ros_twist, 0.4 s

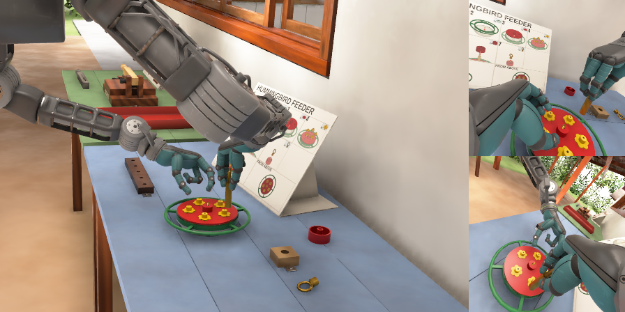R 444 -134 135, 1 4 -100, 0 100 4, 7, tips 15 37 124, 23 59 125, 6 59 125, -10 43 56. L 427 -20 84, 0 -77 -64, -99 6 -8, 43, tips 15 -17 124, 24 -76 125, 6 -76 125, -10 -40 66. Base. Camera -281 -1199 640, 54 78 -32, 83 -55 6

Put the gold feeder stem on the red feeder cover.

right_twist: {linear: {x: -0.032, y: 0.131, z: 0.000}, angular: {x: 0.00, y: 0.00, z: 0.00}}
right_gripper: {position: 0.000}
right_thumb: {thumb_x: 0.000, thumb_y: 0.000, thumb_z: 0.000}
right_index: {index_x: 0.000, index_y: 0.000, index_z: 0.000}
right_middle: {middle_x: 0.000, middle_y: 0.000, middle_z: 0.000}
right_ring: {ring_x: 0.000, ring_y: 0.000, ring_z: 0.000}
left_twist: {linear: {x: 0.000, y: 0.000, z: 0.000}, angular: {x: 0.00, y: 0.00, z: 0.00}}
left_gripper: {position: 0.044}
left_thumb: {thumb_x: 0.000, thumb_y: 0.000, thumb_z: 0.000}
left_index: {index_x: 0.000, index_y: 0.000, index_z: 0.000}
left_middle: {middle_x: 0.000, middle_y: 0.000, middle_z: 0.000}
left_ring: {ring_x: 0.000, ring_y: 0.000, ring_z: 0.000}
cmd_vel: {linear: {x: 0.000, y: 0.000}, angular: {z: 0.000}}
